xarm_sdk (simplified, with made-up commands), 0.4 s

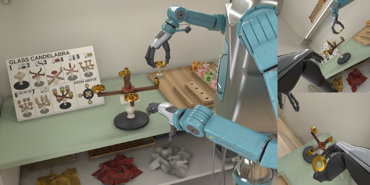R 384 -292 240, 0 -1 -100, 81 58 -1, 53, tips 16 11 125, 24 80 125, 6 79 125. L 325 113 173, 39 -37 -84, -62 57 -54, 96, tips 15 12 123, 21 -106 124, 4 -106 125. Base. Camera 171 1050 763, 21 -87 -44, -98 -19 -8
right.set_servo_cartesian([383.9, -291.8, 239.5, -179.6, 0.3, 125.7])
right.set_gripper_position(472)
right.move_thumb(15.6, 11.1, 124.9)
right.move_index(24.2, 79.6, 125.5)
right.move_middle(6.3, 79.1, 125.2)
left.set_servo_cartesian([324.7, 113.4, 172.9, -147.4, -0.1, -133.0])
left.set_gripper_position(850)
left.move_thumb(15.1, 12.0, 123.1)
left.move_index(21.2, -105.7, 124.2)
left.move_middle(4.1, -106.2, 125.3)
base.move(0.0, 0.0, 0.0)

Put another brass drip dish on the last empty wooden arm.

right.set_servo_cartesian([393.1, -225.4, 223.4, -180.0, 0.1, 136.6])
right.set_gripper_position(340)
right.move_thumb(15.2, 17.8, 124.5)
right.move_index(23.9, 76.1, 125.3)
right.move_middle(6.2, 75.6, 124.5)
left.set_servo_cartesian([324.9, 113.5, 173.3, -147.4, -0.1, -133.1])
